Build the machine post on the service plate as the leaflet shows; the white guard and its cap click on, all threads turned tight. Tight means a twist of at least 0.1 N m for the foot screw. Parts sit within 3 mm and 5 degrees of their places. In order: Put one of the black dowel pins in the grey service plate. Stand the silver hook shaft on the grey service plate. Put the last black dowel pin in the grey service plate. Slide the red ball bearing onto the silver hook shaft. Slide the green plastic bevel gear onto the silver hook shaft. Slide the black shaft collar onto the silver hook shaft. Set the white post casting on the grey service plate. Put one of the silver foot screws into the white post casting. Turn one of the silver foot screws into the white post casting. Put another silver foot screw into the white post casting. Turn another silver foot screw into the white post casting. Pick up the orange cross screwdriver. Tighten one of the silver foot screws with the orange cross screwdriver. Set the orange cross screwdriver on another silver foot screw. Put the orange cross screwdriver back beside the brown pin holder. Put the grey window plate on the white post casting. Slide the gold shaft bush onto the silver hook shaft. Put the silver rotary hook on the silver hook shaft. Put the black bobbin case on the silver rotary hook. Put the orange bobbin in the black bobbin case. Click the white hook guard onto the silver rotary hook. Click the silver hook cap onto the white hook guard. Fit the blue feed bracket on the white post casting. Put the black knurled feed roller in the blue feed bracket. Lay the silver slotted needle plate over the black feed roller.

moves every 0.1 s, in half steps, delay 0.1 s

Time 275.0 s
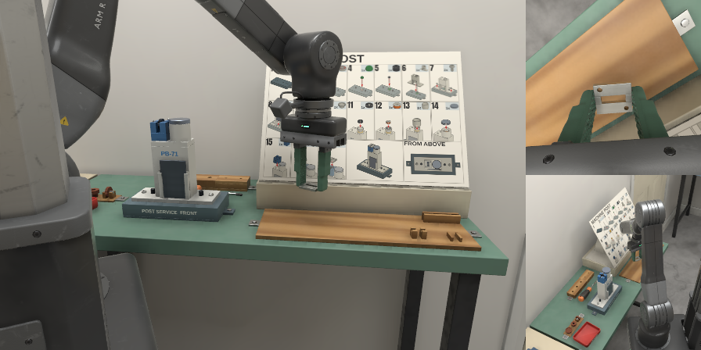C516 R520553416501600500426501567036e455434387

R407440526500542502500
R407440528500542502500
R409438528500544502500
R407440528500544500500
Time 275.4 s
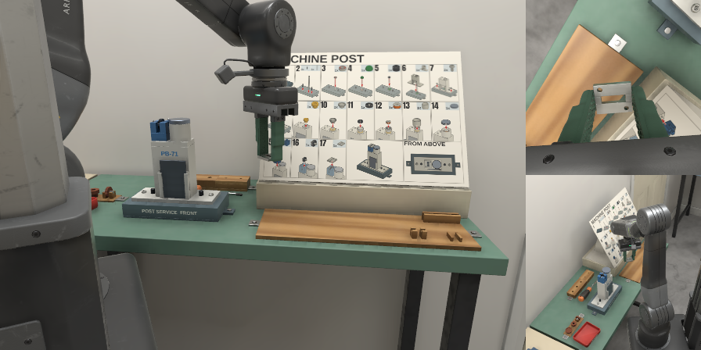C516 R500541422500600500451500587036e439429378

R407438528500544500500
R407438526500542502500
R407440526502540502500
R407440528502538502500
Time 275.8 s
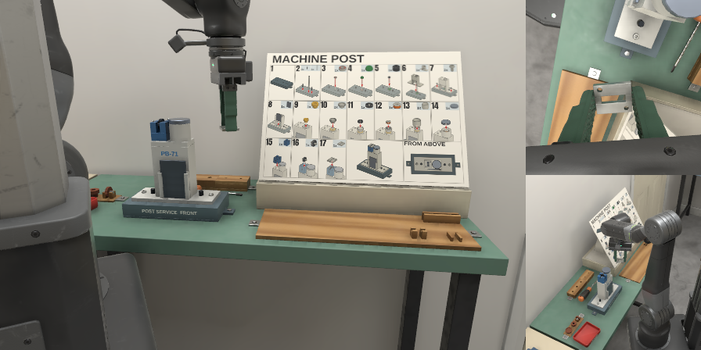C516 R481528428501600500480500598036e427427365

R407438528500536502500
R407440528500534502500
R409446528500530502500
R423478523500524502500
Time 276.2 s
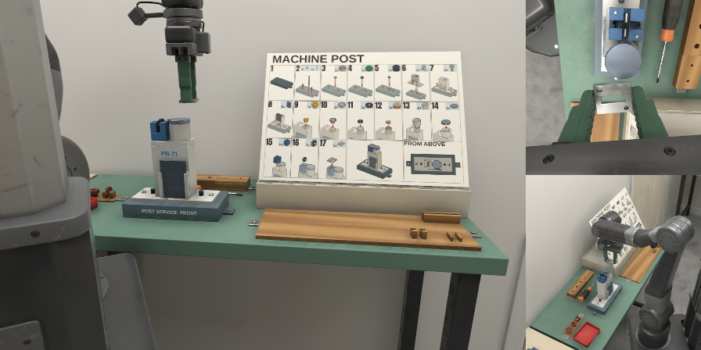C516 R462516434500600500505500600036e423427355

R440512518500516502500
R467532512500508500500
R489534506
R498522502
